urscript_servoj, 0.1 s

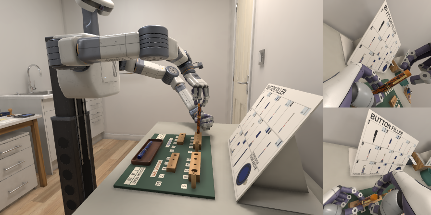R joints 93 4 -96 88 64 -105 124, 548 27 979, -3 2 -100, 73 -68 -3, 25, tips 15 27 124, 23 67 125, 6 67 125, -10 42 63, -21 39 58. L joints 73 34 -122 72 44 50 124, 549 34 888, -39 -92 1, -92 39 8, 9, tips 15 -34 124, 23 -58 125, 6 -58 125, -10 -42 56, -22 -42 51. Torso joints 696. Base. Camera 570 -825 1121, -22 96 -18, 97 22 -3
servoj([1.6185, 0.0727, -1.6818, 1.5323, 1.1253, -1.8303, 2.1623]) # right
rq_move(189) # right
set_thumb([0.015, 0.027, 0.124]) # right
set_index([0.023, 0.067, 0.125]) # right
set_middle([0.006, 0.067, 0.125]) # right
set_ring([-0.010, 0.042, 0.063]) # right
set_little([-0.021, 0.039, 0.058]) # right
servoj([1.2738, 0.5886, -2.1298, 1.2615, 0.7610, 0.8739, 2.1649]) # left
rq_move(231) # left
set_thumb([0.015, -0.034, 0.124]) # left
set_index([0.023, -0.058, 0.125]) # left
set_middle([0.006, -0.058, 0.125]) # left
set_ring([-0.010, -0.042, 0.056]) # left
set_little([-0.022, -0.042, 0.051]) # left
set_torso([0.696])
set_base([0.000, 0.000, 0.0000])

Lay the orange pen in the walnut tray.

servoj([1.6212, 0.0730, -1.6791, 1.5328, 1.1274, -1.8330, 2.1608]) # right
rq_move(190) # right
set_thumb([0.015, 0.026, 0.124]) # right
set_middle([0.006, 0.066, 0.125]) # right
set_ring([-0.010, 0.041, 0.064]) # right
set_little([-0.022, 0.039, 0.059]) # right
rq_move(255) # left
set_thumb([0.017, -0.053, 0.117]) # left
set_index([0.022, -0.049, 0.122]) # left
set_middle([0.005, -0.049, 0.121]) # left
set_little([-0.021, -0.042, 0.051]) # left
set_base([0.000, 0.000, 0.0001])
